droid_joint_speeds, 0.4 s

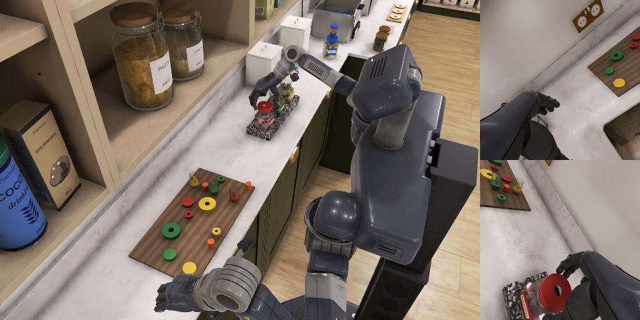R joints 72 78 -68 63 97 -79 -49, 523 -464 134, -1 0 -100, 80 59 0, 68, tips 15 5 125, 24 88 125, 6 88 125, -10 40 66, -21 40 59. L joints 103 71 -39 110 88 -106 -3, 299 456 260, 0 0 -100, -100 0 0, 96, tips 15 12 123, 21 -106 124, 4 -106 125, -13 -107 122, -28 -104 102. Torso joints 627. Base. Camera 37 760 1047, 32 -66 -68, -90 -44 0

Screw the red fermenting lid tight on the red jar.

[-0.63, 0.27, 0.00, -1.19, 0.32, -0.92, -1.79, 0.30, 0.000, 0.000, 0.000, 0.000, -0.005, 0.000, 0.000, -0.003, 0.000, 0.000, 0.000, 0.000, 0.001, -0.003, 0.001, 0.00, 0.01, 0.01, 0.00, 0.01, -0.01, 0.00, 0.00, 0.000, 0.000, 0.000, 0.000, 0.000, 0.000, 0.000, 0.000, 0.000, 0.000, 0.000, 0.000, 0.000, 0.000, 0.000, -0.002, 0.000, 0.000, 0.000]
